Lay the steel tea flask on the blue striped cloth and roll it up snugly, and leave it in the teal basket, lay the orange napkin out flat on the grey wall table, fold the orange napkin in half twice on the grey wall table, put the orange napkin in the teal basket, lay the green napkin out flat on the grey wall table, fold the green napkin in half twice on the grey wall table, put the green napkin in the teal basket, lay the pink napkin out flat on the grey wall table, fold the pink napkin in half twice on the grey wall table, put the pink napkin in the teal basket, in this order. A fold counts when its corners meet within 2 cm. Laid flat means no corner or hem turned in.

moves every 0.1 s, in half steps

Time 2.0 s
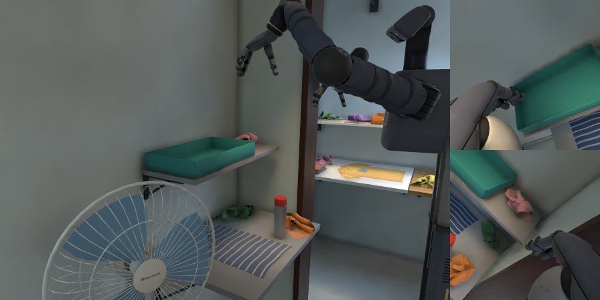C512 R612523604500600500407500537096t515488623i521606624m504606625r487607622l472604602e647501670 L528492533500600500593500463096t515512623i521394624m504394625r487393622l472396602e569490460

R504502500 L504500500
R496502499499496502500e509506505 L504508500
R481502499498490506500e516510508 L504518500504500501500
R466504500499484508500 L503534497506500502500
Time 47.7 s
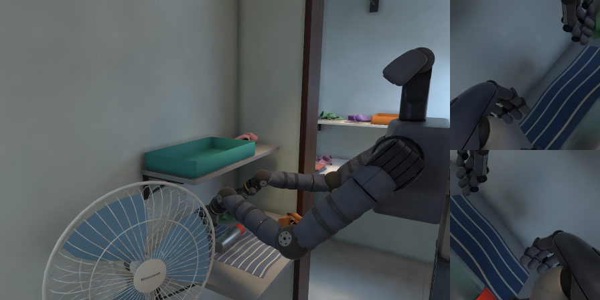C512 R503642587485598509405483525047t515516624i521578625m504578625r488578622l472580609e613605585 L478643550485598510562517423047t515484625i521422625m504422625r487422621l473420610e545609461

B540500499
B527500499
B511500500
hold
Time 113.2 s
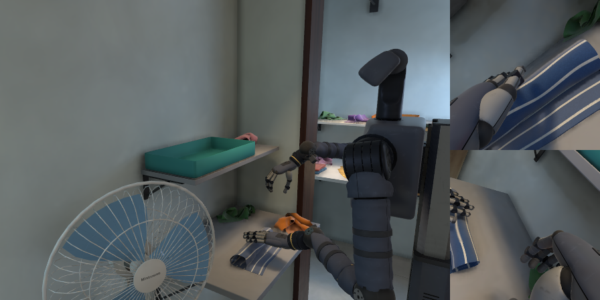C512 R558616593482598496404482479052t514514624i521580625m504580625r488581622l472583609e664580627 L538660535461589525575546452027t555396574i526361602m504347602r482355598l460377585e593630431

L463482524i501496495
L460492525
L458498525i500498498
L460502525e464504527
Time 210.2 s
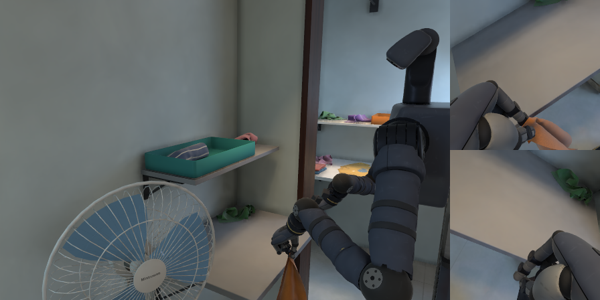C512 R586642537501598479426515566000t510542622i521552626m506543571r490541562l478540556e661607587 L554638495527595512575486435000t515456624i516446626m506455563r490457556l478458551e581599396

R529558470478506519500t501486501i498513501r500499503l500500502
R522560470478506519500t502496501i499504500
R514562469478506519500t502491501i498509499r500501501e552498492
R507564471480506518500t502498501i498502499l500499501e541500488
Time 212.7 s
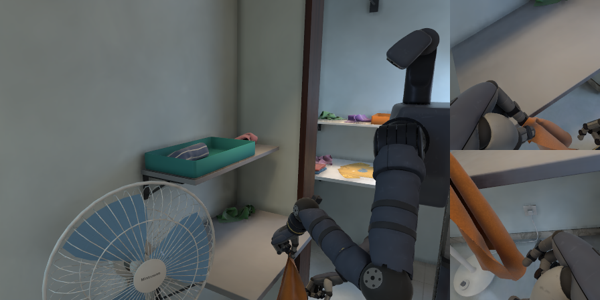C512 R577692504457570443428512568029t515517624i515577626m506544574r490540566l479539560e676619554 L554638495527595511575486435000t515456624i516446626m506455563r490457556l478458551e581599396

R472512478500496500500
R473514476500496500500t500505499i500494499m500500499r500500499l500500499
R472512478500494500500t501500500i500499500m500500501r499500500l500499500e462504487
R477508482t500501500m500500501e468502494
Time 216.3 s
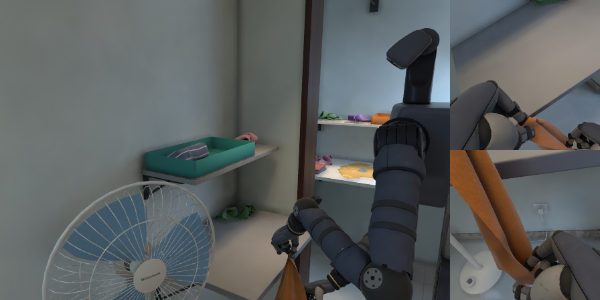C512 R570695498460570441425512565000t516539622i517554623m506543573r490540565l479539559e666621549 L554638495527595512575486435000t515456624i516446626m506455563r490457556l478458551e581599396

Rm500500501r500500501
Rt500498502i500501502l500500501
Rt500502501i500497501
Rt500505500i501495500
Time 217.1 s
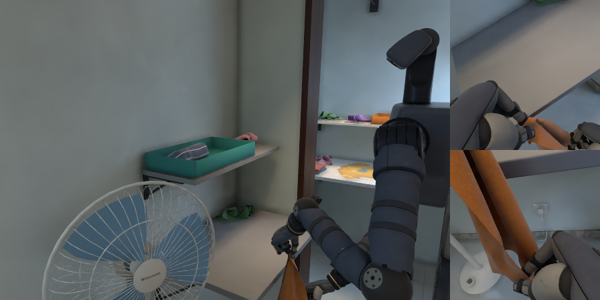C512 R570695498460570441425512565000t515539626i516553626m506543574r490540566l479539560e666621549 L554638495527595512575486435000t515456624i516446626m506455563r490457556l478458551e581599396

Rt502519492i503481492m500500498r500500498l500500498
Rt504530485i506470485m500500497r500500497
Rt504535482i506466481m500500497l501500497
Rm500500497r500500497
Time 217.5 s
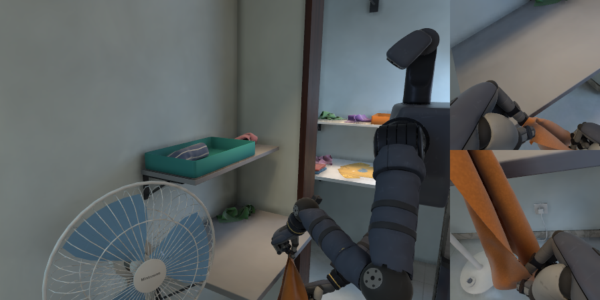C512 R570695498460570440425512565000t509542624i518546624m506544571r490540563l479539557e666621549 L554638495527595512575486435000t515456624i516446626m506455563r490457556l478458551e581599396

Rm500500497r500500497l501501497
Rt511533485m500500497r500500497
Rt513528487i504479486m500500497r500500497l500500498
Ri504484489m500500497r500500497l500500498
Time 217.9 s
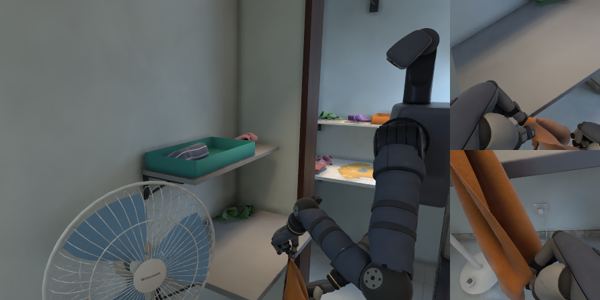C512 R570695498460570441425512565000t504552620i520533618m506545568r491540560l479540554e666621549 L554638495527595511575486435000t515456624i516446626m506455563r490457556l478458551e581599396

Rt514523489m500500497l500500498
Ri503488491m500500497r500501498l500501498
Rm500500497
Rm500500497r499501499l500501499
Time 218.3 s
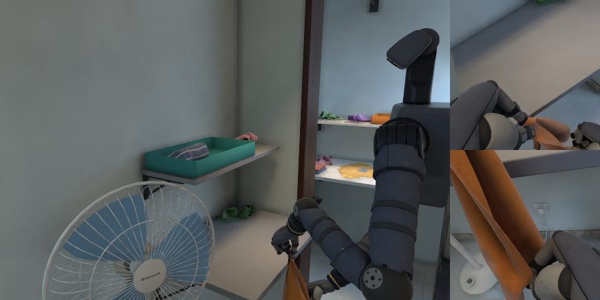C512 R570695498460570441425512565000t504554619i521530616m506547567r491541557l479541552e666621549 L554638495527595512575486435000t515456624i516446626m506455563r490457556l478458551e581599396

Ri502490493r499501499l500501499
hold
Rr500501499
Rr500502499
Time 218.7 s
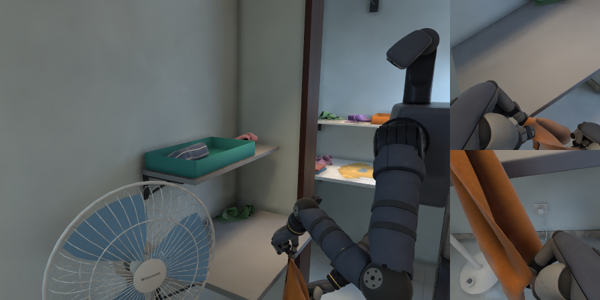C512 R570695498460570441425512565000t504554619i520530616m506548567r490542556l478542551e666621549 L554638495527595512575486435000t515456624i516446626m506455563r490457556l478458551e581599396

hold
hold
hold
hold
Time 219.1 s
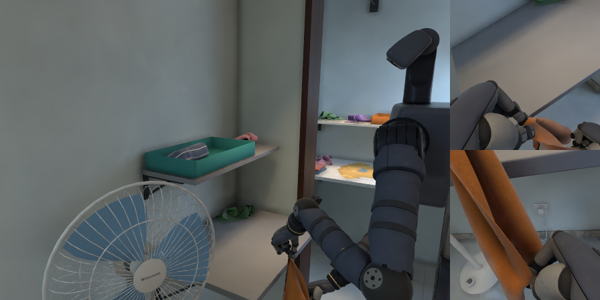C512 R570695498460570441425512565000t504554619i520530616m506548567r490543556l478542551e666621549 L554638495527595512575486435000t515456624i516446626m506455563r490457556l478458551e581599396

hold
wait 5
Rt513518491i502492494m500499499
Rt510505498i499505502m500499500r500498502l501499502
Rt509485504i496524508m500497504r500499505l501498505
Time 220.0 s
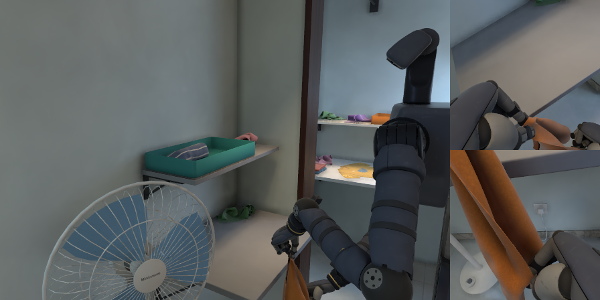C512 R570695498460570441425512565000t504554618i520530615m506548567r490543556l478541551e666621549 L554638495527595512575486435000t515456624i516446626m506455563r490457556l478458551e581599396

Rt509478506i495534510m500496507r500498509
Rt510473506i496535509
Rt513476504i494529504l500500502
Rt506490501i498510501r500500502
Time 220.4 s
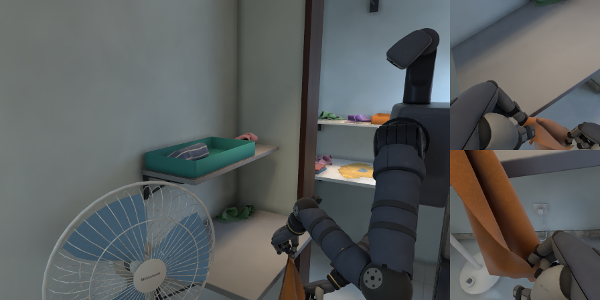C512 R570696498460570441425512565012t514528624i515567625m506544574r490540565l479540556e666621549 L554638495527595512575486435000t515456624i516446626m506455563r490457556l478458551e581599396

Rt501499500i499499500l500500502
Rt498495500i501503500
Rt498493500i500506500l500500502
Ri500506500
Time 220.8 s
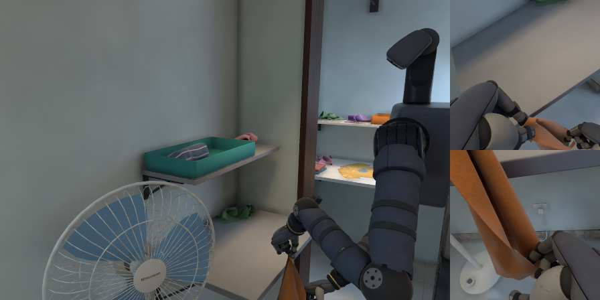C512 R570695498460570441425512565022t515522624i515572626m506544574r490540566l479540559e666621549 L554638495527595512575486435000t515456624i516446626m506455563r490457556l478458551e581599396

hold
hold
hold
hold
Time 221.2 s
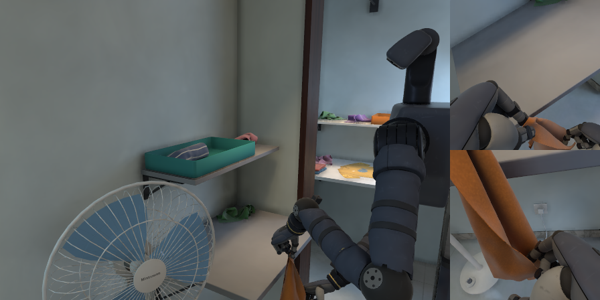C512 R570695498460570441425512565026t515519624i515575626m506544574r490540566l478540559e666621549 L554638495527595512575486435000t515456624i516446626m506455563r490457556l478458551e581599396

hold
hold
hold
hold
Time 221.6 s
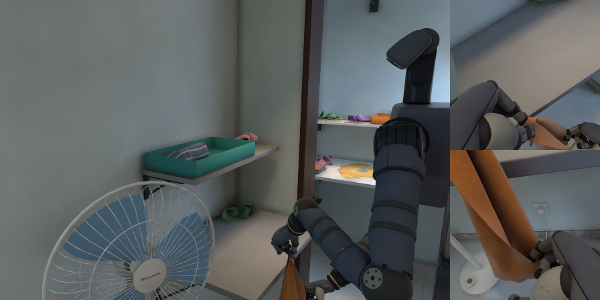C512 R570695498460570441425512565026t515519624i515575626m506544574r490540566l478540559e666621549 L554638495527595512575486435000t515456624i516446626m506455563r490457556l478458551e581599396

hold
hold
hold
hold
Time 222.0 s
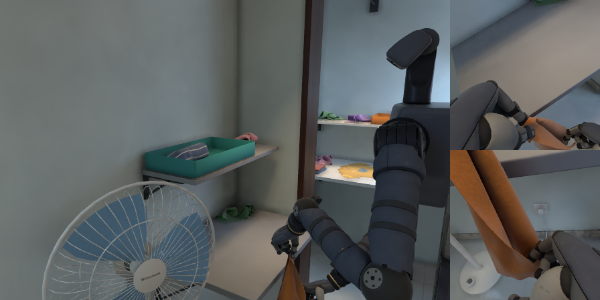C512 R570695498460570441425512565026t515519624i515575626m506544574r490540566l478540559e666621549 L554638495527595512575486435000t515456624i516446626m506455563r490457556l478458551e581599396

Rt500506500i500494500
hold
Ri500494500
hold
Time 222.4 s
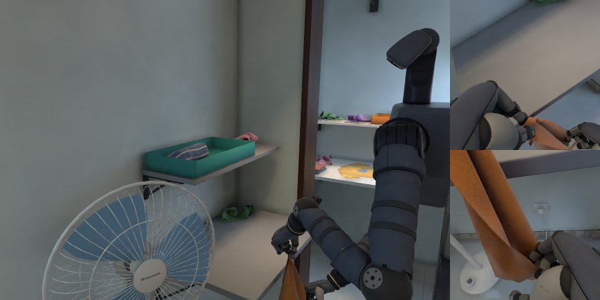C512 R570695498460570441425512565018t515524624i515570626m506544574r490540566l478540559e666621549 L554638495527595512575486435000t515456624i516446626m506455563r490457556l478458551e581599396

Rt501506499i501493499m500500499r500500499l500500499
Rt500500499i500498500m500500501r500499500l500499500
Rt500504499i500494499m501500500r500500499
Rt500502501i500496500m500500501r500500501
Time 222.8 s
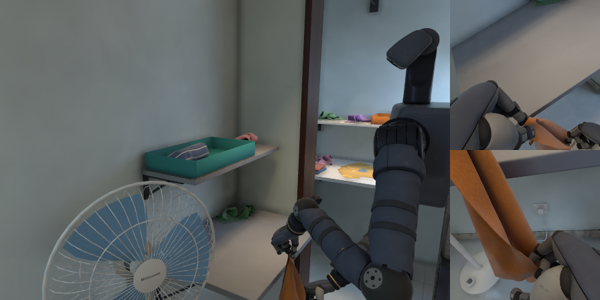C512 R570695498460570441425512565013t515527623i515565625m506544574r490540566l478539559e666621549 L554638495527595512575486435000t515456624i516446626m506455563r490457556l478458551e581599396

Rt500502501i500495500
Rt500502501
Rt500504500
Rt500504499i500496499r500500499
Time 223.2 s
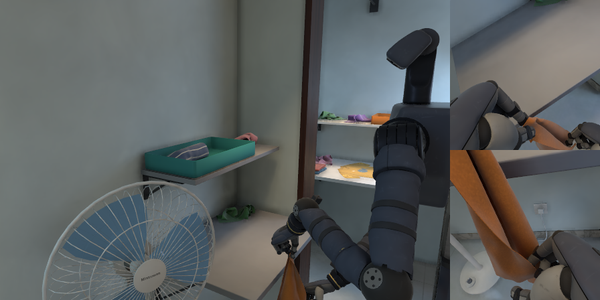C512 R570695498460570441425512565007t515530625i516561625m506544574r490540567l478539559e666621549 L554638495527595512575486435000t515456624i516446626m506455563r490457556l478458551e581599396

Rt500502500i499500500
Rt500502499i500498499
Rt499500500i500500501
Rt499504500i500497500
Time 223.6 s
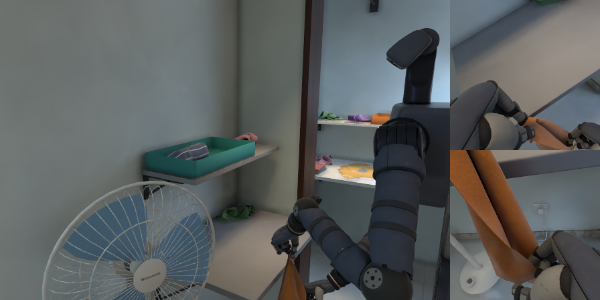C512 R570695498460570441425512565003t515533624i516559625m506544574r490540566l478539559e666621549 L554638495527595512575486435000t515456624i516446626m506455563r490457556l478458551e581599396

Ri500497501
Rt500504500i501495500
Rt501504500i501495500
Rt500504500i501494499
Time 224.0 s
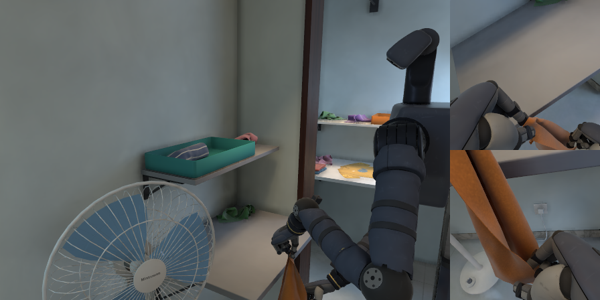C512 R570695498460570441425512565000t515537624i516554626m506544574r490540566l478539559e666621549 L554638495527595512575486435000t515456624i516446626m506455563r490457556l478458551e581599396

Ri501494499
Rt500504500
Rt500505500i501494499
Rt500506500
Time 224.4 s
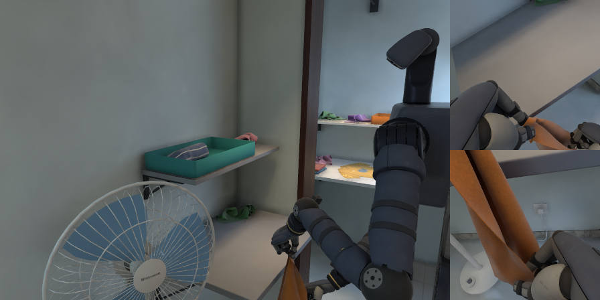C512 R570695498460570441425512565000t515538625i517552626m506544574r490540566l478539559e666621549 L554638495527595512575486435000t515456624i516446626m506455563r490457556l478458551e581599396

Rt500505499
Rt501509496i501491497m500500498r500500499l501501499
Rt502513495i502487496m500500497r500500497l501501497
Rm500500497
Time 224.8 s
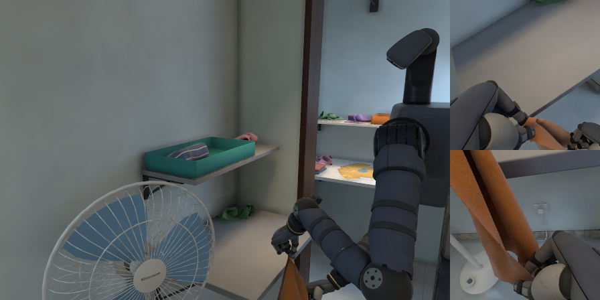C512 R570695498460570441425512565000t514539625i517551626m506544572r490540564l479539558e666621549 L554638495527595512575486435000t515456624i516446626m506455563r490457556l478458551e581599396

Rm500500497r500500497l501500497
Rt501515495i501488495m500500497r500500497
Rm500500497l500500498
Rm500500497r500500497l500500498
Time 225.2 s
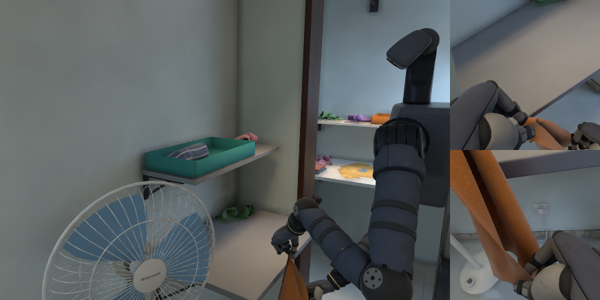C512 R570695498460570441425512565000t514538625i517550625m506544568r490540561l479540555e666621549 L554638495527595512575486435000t515456624i516446626m506455563r490457556l478458551e581599396

Rm500500497l500500498
Rm500500497r500501497l500501498
Rt502514496m500500497l500501498
R503496503
R509490510501498498500m500501498r499501499l500501499 L499498497
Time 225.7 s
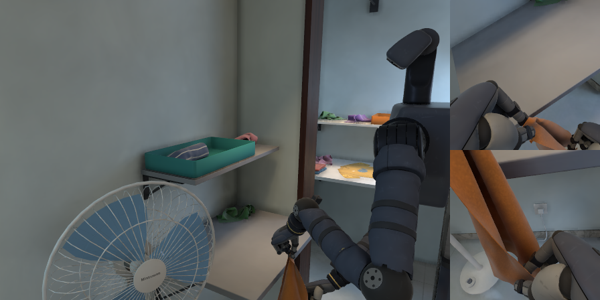C512 R570695498460570441425512565000t514540625i517551626m506544564r490541557l479541552e666621549 L554638495527595512575486435000t515456624i516446626m506455563r490457556l478458551e581599396

R516484519503498497500 L500496494500498500500
R520472531504496495500l500501499 L501496492500496500500
R525466535504496495500r500501499 L500496489500496500500
R522462537504496495500 L498496489500496500500
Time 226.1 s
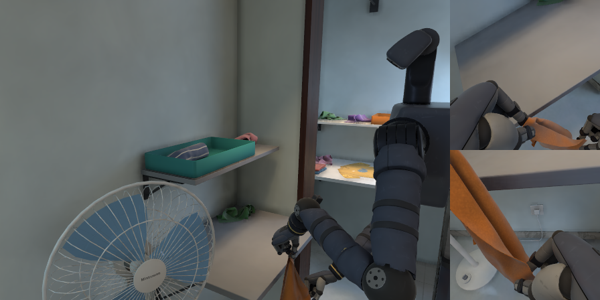C512 R575690504463573442424513564000t514540625i517552626m506545563r490542557l478542551e671619559 L554638493527595512576486437000t515456624i516446626m506455563r490457556l478458551e581597394

R521460534504494495500r500502499e510482562 L495496490499496502500
R522458532504494495500e508480563 L494498489499496502500
R519458533507494494500 L494498489498496499500
R516456532507492494500 L494498489498496499500
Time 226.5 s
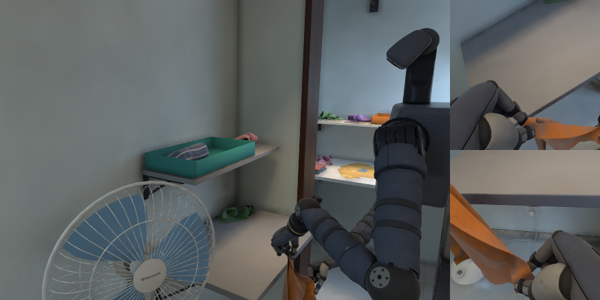C512 R580681512469576444422513561000t514540625i517552626m506545563r490543556l478542551e673615572 L553637491526596513578486439000t515456624i516446626m506455563r490457556l478458551e582596392

R514454531507490494500 L494500489497496501500
R512452530506490496500 L494500487
R510452530504490495500e491470557 L492500486499496502500
R506452528505490493500 L492500488499496502500
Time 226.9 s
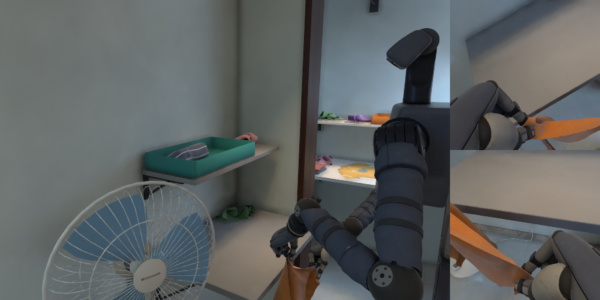C512 R583670519476580445418514556000t514540625i517552626m506545563r490543556l478542551e673609584 L551637488525596512580486442000t515456624i516446626m506455563r490457556l478458551e582594390

R504450527507488494500 L493500491497496501500
R501448524508488495500 L494500489
R498446521508490495500 L495500492497498501500
R495446518508490495500 L495500492497498501500
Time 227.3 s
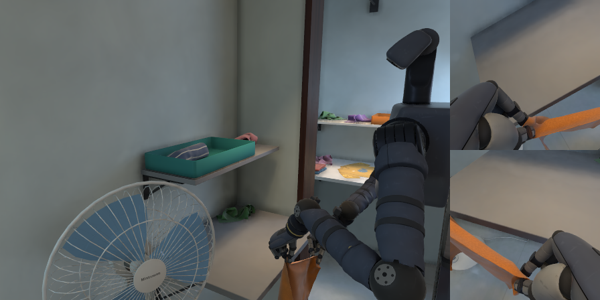C512 R583659524484584449414514550000t514540625i517552626m506545563r490543556l478542551e669603593 L550637486524596511581486444000t515456624i516446626m506455563r490457556l478458551e582593389

R493446519511490494500e470472533 L494502493499496502500
R488446519513490494500e464472531 L493504495
R486446520512490496500 L493504497497498501500
R482448519510490495500 L494502498497498501500
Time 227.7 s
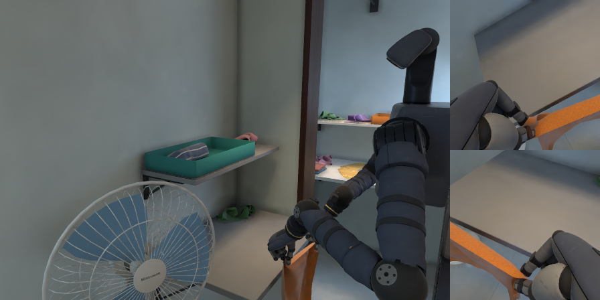C512 R581647529490589455411513544000t514540625i517552626m506545563r490543556l478542551e663597600 L548638485523597511583486445000t515456624i516446626m506455563r490457556l478458551e583593389

R483452517510490495500 L496502499
R485462511508492497500 L496502499500498500500
R489476506505496498500 L496502499
R496488505503498499500
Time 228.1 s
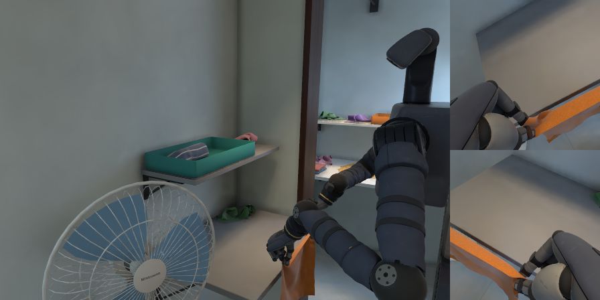C512 R578639532495592460409513540000t514540625i517552626m506545563r490543556l478542551e656594602 L548638484523597511583486447000t515456624i516446626m506455563r490457556l478458551e583593389

R499496502
hold
hold
hold
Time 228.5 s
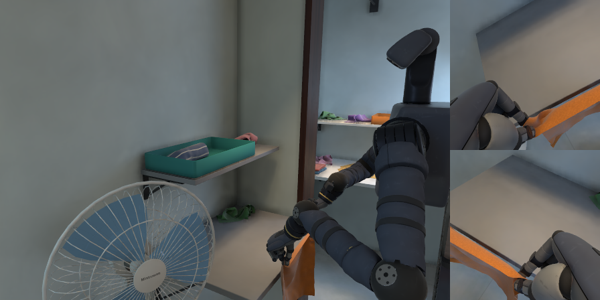C512 R578638532495592461409513540000t514540625i517552626m506545563r490543556l478542551e656594602 L548638484523597511583486447000t516456624i516446626m506455563r490457556l478458551e583593389

hold
hold
hold
hold
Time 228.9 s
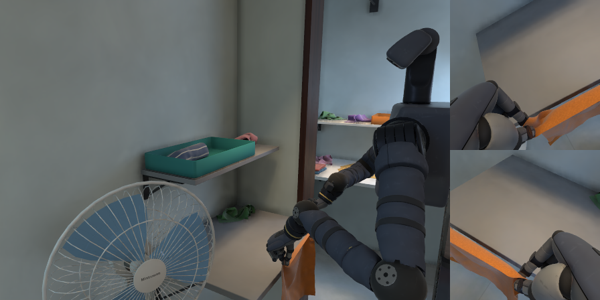C512 R578638532496592461409513540000t514540625i517552626m506545563r490543556l478542551e656594602 L548638484523597511583486447000t516456624i516446626m506455563r490457556l478458551e583593389

hold
hold
hold
hold
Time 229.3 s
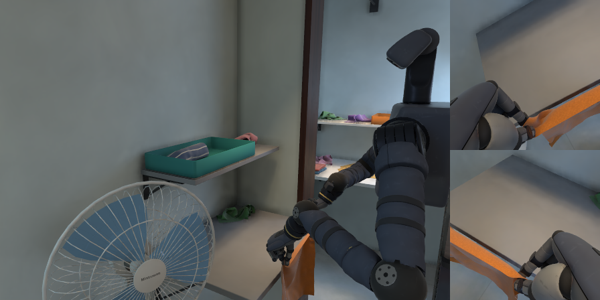C512 R578638532496592461409513540000t514540625i517552626m506545563r490543556l478542551e656594602 L548638484523597511583486447000t516456624i516446626m506455563r490457556l478458551e583593389

hold
hold
R505502508 L503502508
R508504518 L508506518
R513508528 L511508526502498501500
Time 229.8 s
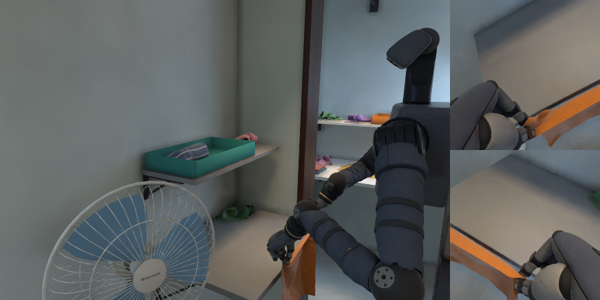C512 R579639534496592461409513540000t514540625i517552626m506545563r490543556l478542551e658593604 L549639487523597511583486447000t516456624i516446626m506455563r490457556l478458551e583595391

R516512536501502503500 L513510533504498501500
R513514539e531478521 L511514539
R508514540 L509516538503500503500
R504516540501500503500 L503516537
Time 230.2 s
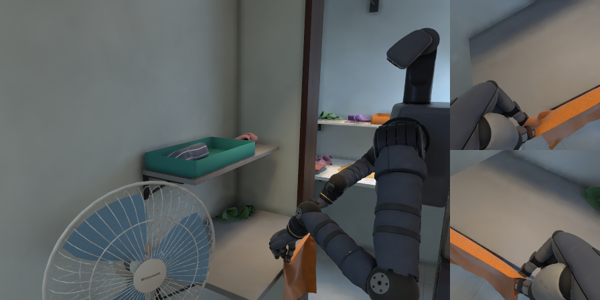C512 R581642543494592461409511541000t514540625i517552626m506545563r490543556l478542551e664588608 L551642495521597514584489447000t516456624i516446626m506455563r490457556l478458551e585602398

R498520538 L497518535504498501500
R493520536 L491520535
R488520536499502502500 L487522534502498501500
R483520534 L479520531502498501500
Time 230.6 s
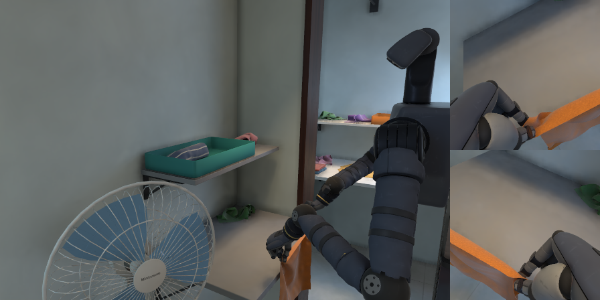C512 R579647551492592461409510541000t514540625i517552626m506545563r490543556l478542551e668586609 L549647503521597516585490448000t516456624i516446626m506455563r490457556l478458551e586607406

R479520533 L478518528502498501500
R475518531501500503500 L474516528
R474518528 L472516528502498501500
R470516527499500502500 L471514525
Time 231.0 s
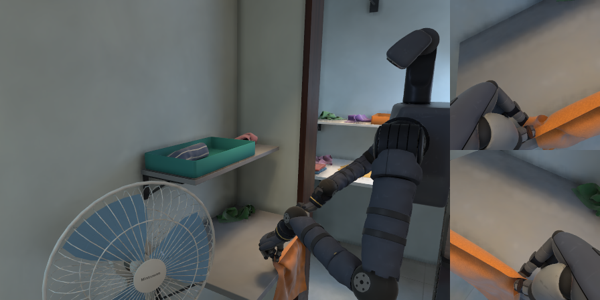C512 R574651557492592462409509541000t514540625i517552626m506545563r490543556l478542551e666585610 L543651510520596517585491449000t516456624i516446626m506455563r490457556l478458551e583610413

R468512526e479494505 L467510524502498501500
R466508526 L465508523
R465508525 L466508521501498498500
R465508525498500499500 L466508521
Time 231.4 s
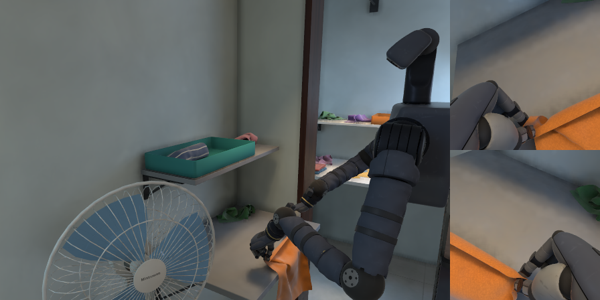C512 R566653563491592461409509541000t514540625i517552626m506545563r490543556l478542551e661585610 L536653515521596518586491450000t516456624i516446626m506455563r490457556l478458551e580612419

R466506526 L466506521500498500500
R466506526 L465504523502496501500
R465506525 L465504523
R465506525497500501500 L466504521500498500500
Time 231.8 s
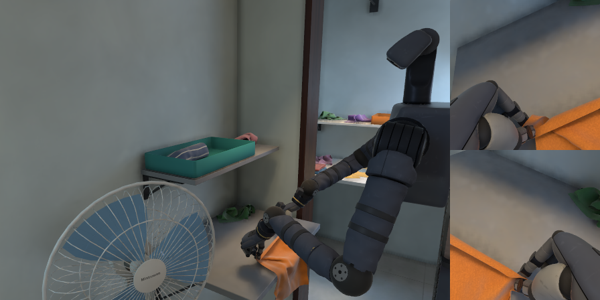C512 R558655568492591460409509541000t514540625i517552626m506545563r490543556l478542551e655584610 L528654520521596519587491451000t516456624i517446626m506455563r490457556l478458551e576612426

R465504525 L466504521
R465504523e470490501 L466504521500498500500
R465502525 L466502521501496498500
R465502525 L466500521
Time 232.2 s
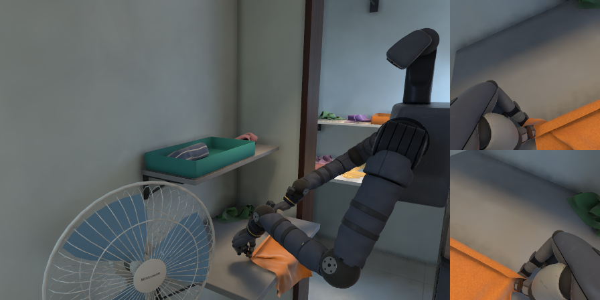C512 R550656574491591460409509541000t514540625i517552626m506545563r490543556l478542551e649582610 L521655525522596519587490453000t516456624i516446626m506455563r490457556l478458551e571612433

R465502523499500497500 L464500520500498500500
R463502522 L464500520500498500500
R465500525499500497500 L463500522499498497500
R465502525499498497500 L463498522499498497500
